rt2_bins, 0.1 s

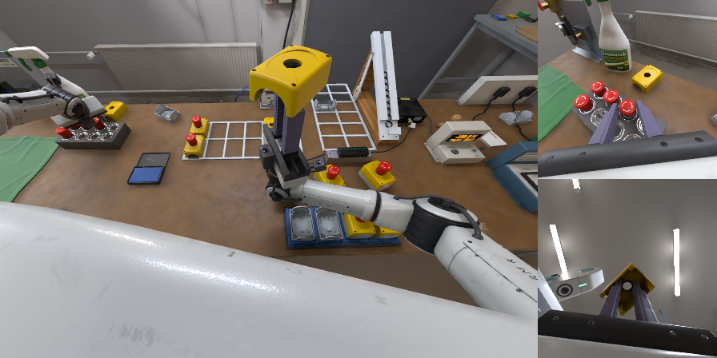R 365 37 427, 1 1 100, 87 49 -1, 25. L 548 807 74, 41 59 -69, 83 -56 0, 42. Base. Head 13 57. Camera 138 15 544, 53 12 -84, 22 -98 0

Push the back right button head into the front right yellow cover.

0 128 128 128 128 128 128 225 128 128 128 128 128 128 205 128 128 128 128 128
